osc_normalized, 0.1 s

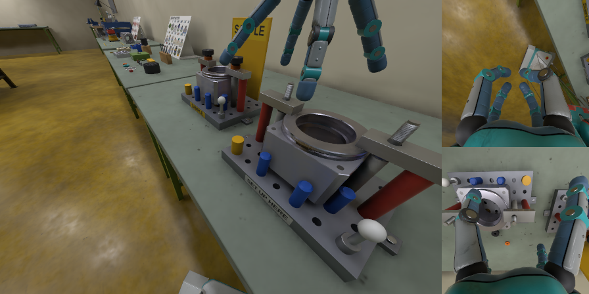R 393 0 982, 0 0 -100, 99 12 0, 126, tips 0 -73 123, 93 0 111, 0 73 123, -94 0 111. L 313 444 1109, 1 0 -100, 88 -47 0, 24, tips 0 19 123, 19 0 123, 0 -19 123, -19 0 124. Base. Camera 157 26 1034, 71 23 -66, 31 -95 0

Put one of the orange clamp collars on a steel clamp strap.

[0.062, -0.075, -0.024, 0.000, 0.001, -0.062, -0.82, 0.000, 0.037, 0.000, 0.000, 0.000, 0.000, 0.000, -0.037, 0.000, 0.000, 0.000, 0.000, 0.000, 0.000, 0.000, 0.000, 0.000, 0.000, 0.61, 0.000, 0.000, 0.000, 0.000, 0.000, 0.000, 0.000, 0.000, 0.000, 0.000, 0.000, 0.000, 0.000, 0.000, 0.000]
